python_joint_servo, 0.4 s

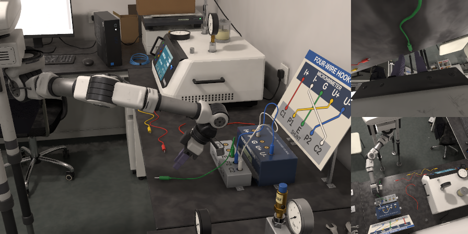R joints 52 101 -121 55 -53 106 15, 709 -272 70, -54 20 -82, -34 -94 -1, 27. Torso joints 622. Camera 418 -1430 804, 22 88 -42, 97 -24 -1
arm.servo_j([0.902, 1.755, -2.113, 0.964, -0.921, 1.842, 0.269])
arm.gripper.move(0.027)
torso.move(0.622)

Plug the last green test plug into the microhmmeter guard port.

arm.servo_j([0.907, 1.757, -2.116, 0.980, -0.925, 1.834, 0.278])
